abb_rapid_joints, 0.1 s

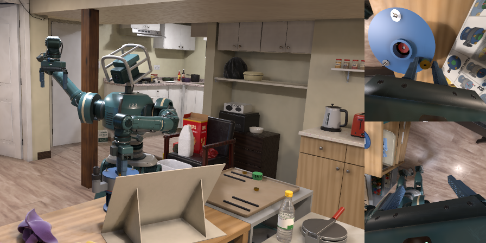R joints 0 134 40 98 -36 111 -144, 297 -292 467, 0 0 -100, 0 -100 0, 110. L joints 92 19 -80 47 -96 98 160, 623 192 175, 1 0 -100, 73 68 0, 35. Torso joints 411. Base. Camera 1947 684 652, -97 -19 -18, -20 98 5
T_ROB_R: MoveAbsJ [-0.5,134.3,40.4,97.6,-36.2,111.2,-144.4], vmax, fine, tool0;
T_ROB_R: g_MoveTo 110.0;
T_ROB_L: MoveAbsJ [92.0,19.2,-80.4,46.9,-95.6,98.4,160.2], vmax, fine, tool0;
T_ROB_L: g_MoveTo 35.3;
Set_torso [411.2];
Set_base [0.0,0.0,0.0];

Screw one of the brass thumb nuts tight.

T_ROB_L: MoveAbsJ [92.0,19.2,-80.4,47.0,-95.6,98.4,160.3], vmax, fine, tool0;
T_ROB_L: g_MoveTo 16.3;
